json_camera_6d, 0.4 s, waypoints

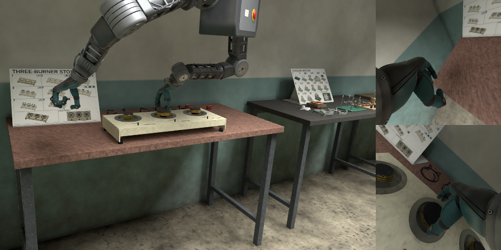R -125 -92 1655, -7 95 31, -63 -28 72, 86, tips 15 -4 124, 24 97 126, 6 97 125, -10 40 66. L -471 -59 1250, -6 96 28, 100 7 -2, 18, tips 17 -24 106, 17 -71 107, 6 -43 74, -10 -40 66. Base. Camera 490, 6 -96 -27
{"right": {"position": [-0.125, -0.092, 1.655], "rotation": [-0.773, 0.146, -0.617, -0.630, -0.279, 0.724], "gripper": 0.086, "thumb": [0.015, -0.004, 0.124], "index": [0.024, 0.097, 0.126], "middle": [0.006, 0.097, 0.125], "ring": [-0.010, 0.040, 0.066]}, "left": {"position": [-0.471, -0.059, 1.250], "rotation": [0.041, -0.280, 0.959, 0.997, 0.071, -0.022], "gripper": 0.018, "thumb": [0.017, -0.024, 0.106], "index": [0.017, -0.071, 0.107], "middle": [0.006, -0.043, 0.074], "ring": [-0.010, -0.040, 0.066]}, "base": [0.000, 0.000, 0.000]}

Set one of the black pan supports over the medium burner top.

{"right": {"position": [-0.124, -0.100, 1.653], "rotation": [-0.774, 0.147, -0.616, -0.630, -0.279, 0.725], "gripper": 0.086, "thumb": [0.015, -0.004, 0.124], "index": [0.024, 0.098, 0.126], "middle": [0.006, 0.096, 0.125], "ring": [-0.010, 0.040, 0.065]}, "left": {"position": [-0.471, -0.059, 1.250], "rotation": [0.041, -0.280, 0.959, 0.997, 0.071, -0.022], "gripper": 0.019, "thumb": [0.017, -0.024, 0.106], "index": [0.017, -0.071, 0.107], "middle": [0.006, -0.043, 0.074], "ring": [-0.010, -0.040, 0.066]}, "base": [0.000, 0.000, 0.000]}
